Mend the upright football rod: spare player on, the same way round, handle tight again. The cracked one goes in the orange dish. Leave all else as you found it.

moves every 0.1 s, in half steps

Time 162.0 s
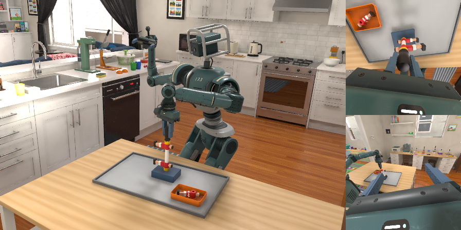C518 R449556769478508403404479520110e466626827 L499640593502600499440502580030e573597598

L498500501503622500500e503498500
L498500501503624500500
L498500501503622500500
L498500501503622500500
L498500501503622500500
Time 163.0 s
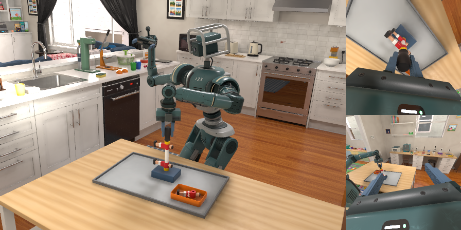C518 R449556769478508403404479520110e466626827 L499640593502600499600498498030e573598598

L500500500503620498500
L500500500502622499500e496498501
L500500500502622499500
L500500500502618499500
L500500500500596500500
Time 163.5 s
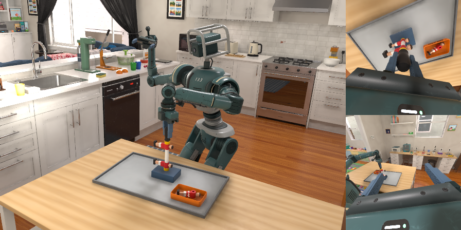C518 R449556769478508403404479520110e466626827 L499640593502600499553498415030e572599598

L500500500500570500500
L500500500500538500500
L500500500500514500500
hold
hold
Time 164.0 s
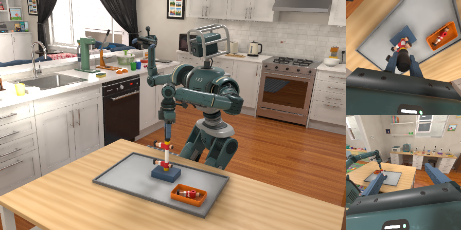C518 R449556769478508403404479520110e466626827 L499640593502600499523498403030e572599598

L500500500500500500510
L500500500500500500509
hold
hold
L500500500500478500500
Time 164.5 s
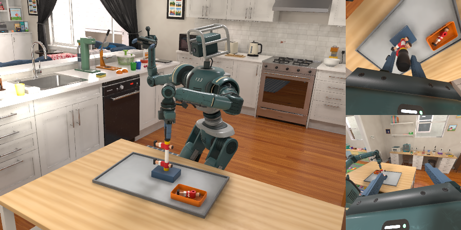C518 R449556769478508403404479520110e466626827 L499640593502600499524498403039e572599598

L500500500500442500500e503492500
L500500500500408500500
L500500500500390500500
L500500500500380500500
L500500500499376498500
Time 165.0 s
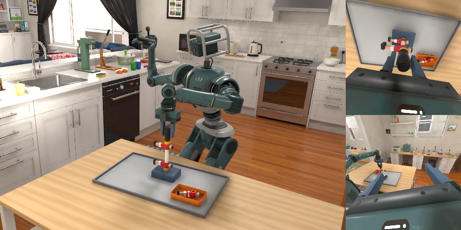C518 R449556769478508403404479520110e466626827 L499640593502600499591498459039e573598598

L500500500497378500500
L500500500497378500500e506492501
L500500500498378501500
L500500500500378500500
L500500500500378500500
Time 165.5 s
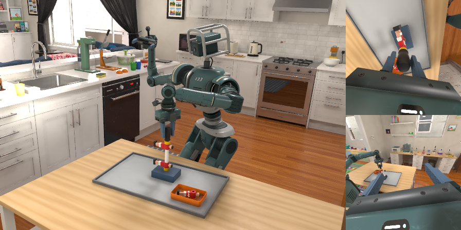C518 R449556769478508403404479520110e466626827 L499641593503600499577498564039e573597598

L498500501498378501500
L500500500497378500500
L500500500500378500500e503496500
L500500500500378500500
L500500500500378500500
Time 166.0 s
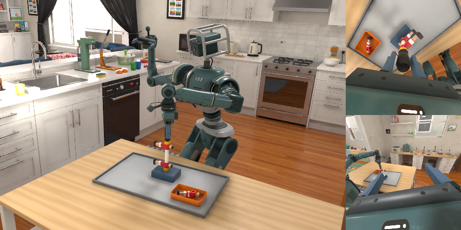C518 R449556769478508403404479520110e466626827 L499641593502600500478501598039e573597598

L500500500497378500500
L500500500497376500500e501490502
L500500500499378498500
L500498500500378500500
L500500500500378500500
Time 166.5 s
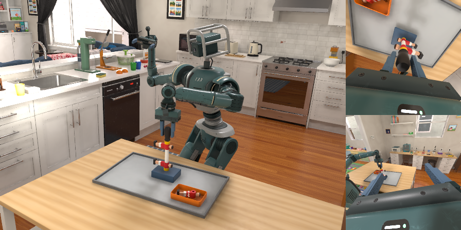C518 R449556769478508403404479520110e466626827 L499640593502600500403502523039e573596598

L500502500497378500500
L500500500499392498500
L500500500500416500500
L500500500500446500485
L500500500500474500500
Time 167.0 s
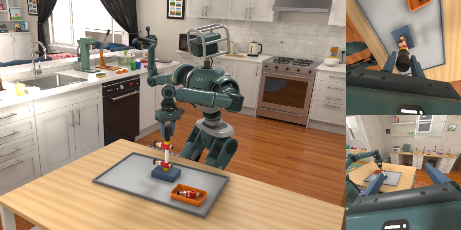C518 R449556769478508403404479520110e466626827 L499641593502600499414502450033e573596598

hold
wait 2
L500500500500502500493
L500500500500520500504
L500500500500554500500e500496500
L500500500500584500500
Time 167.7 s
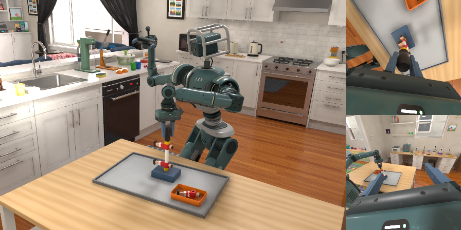C518 R449556769478508403404479520110e466626827 L499641593502600499407502464030e573596598

L500500500501602502500
L498500501501608502500
L498500501501610502500
L498500501503612500500e503498500
L498500501503612500500
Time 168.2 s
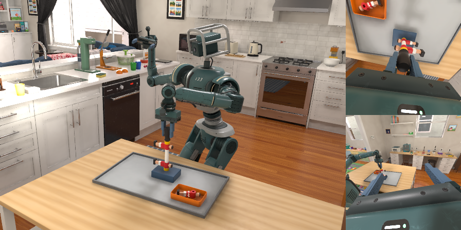C518 R449556769478508403404479520110e466626827 L499641593502600499418502557030e573597598

L498500501503612500500
L498500501503612500500
L498500501503612500500
L498500501503612500500
L498500501503612500500e503498500
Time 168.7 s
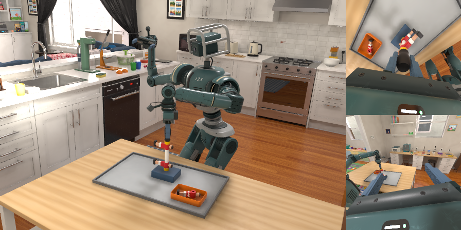C518 R449556769478508403404479520110e466626827 L499641593502600498505502600030e573598598

L498500501504612499500
L498500501504612499500
L498500501504612499500
L498500501502612499500
L500500500502612499500
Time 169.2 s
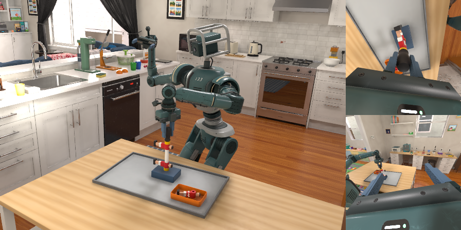C518 R449556769478508403404479520110e466626827 L499641593502600499588499548030e573598598

L500500500502610499500e496496501
L500500500502612499500
L500500500502608499500
L500500500502602499500
L500500500500596497500
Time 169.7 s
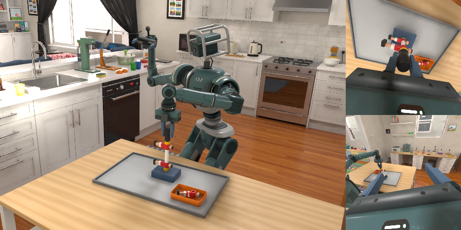C518 R449556769478508403404479520110e466626827 L499641593501600499589498454030e573598598

L500500500500594497500
L500500500502586499500e500496500
L500500500502574499500
L500500500502560499500
L500500500500550500500
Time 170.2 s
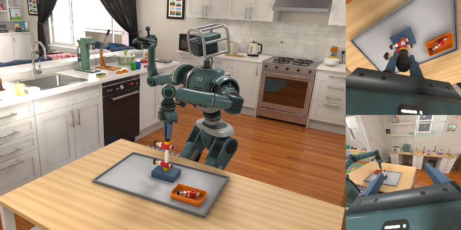C518 R449556769478508403404479520110e466626827 L499641593502600499542498409030e573598598

L500500500500534500500
L500500500500516500500
hold
hold
L500500500500504500510
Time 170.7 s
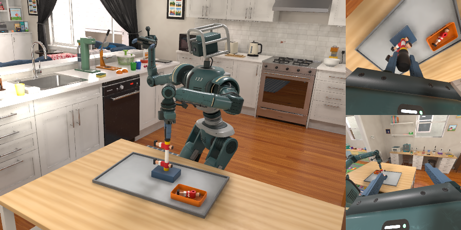C518 R449556769478508403404479520110e466626827 L499641593502600499524499403030e573599598

L500500500500504500508
hold
hold
L500488500500492500528
L500466500500478500500
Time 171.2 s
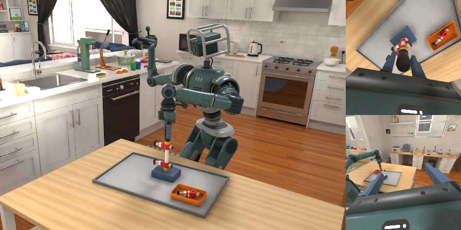C518 R449556769478508403404479520110e466626827 L499640593502600499524499403043e573598598

L505436504500462503500
L515412507496444508500
L538418512488438521500
L565448522481448538500
L585470530476458549500
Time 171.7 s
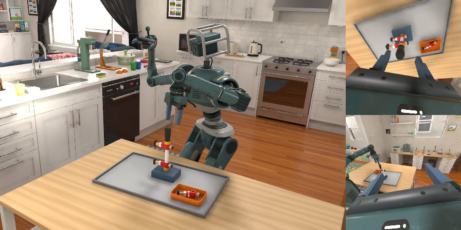C518 R449556769478508403404479520110e466626827 L506622596487599489564500423066e584595598

L593474534477460556500
L588476533480464554500
L569482527487474544500
L543490518494484529500
L519496509498492514500e531518519
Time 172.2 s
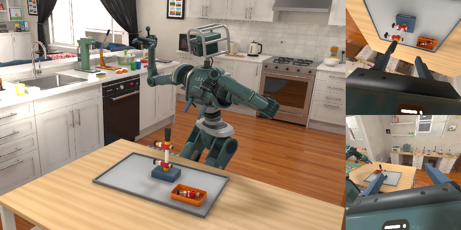C518 R449556769478508403404479520110e466626827 L526617603454582467579521442066e618606609

Le505508504
hold
hold
hold
hold
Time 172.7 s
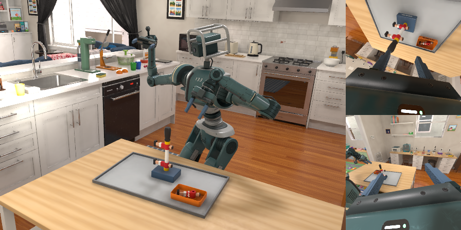C518 R449556769478508403404479520110e466626827 L527617604453582467579522443066e619607610

hold
hold
hold
hold
hold
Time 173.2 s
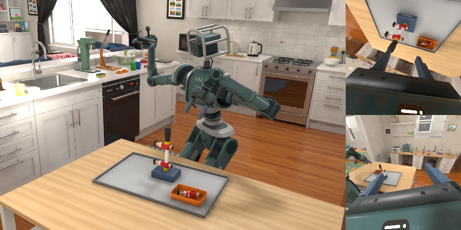C518 R449556769478508403404479520110e466626827 L526617603453582467579522443066e619607610

done
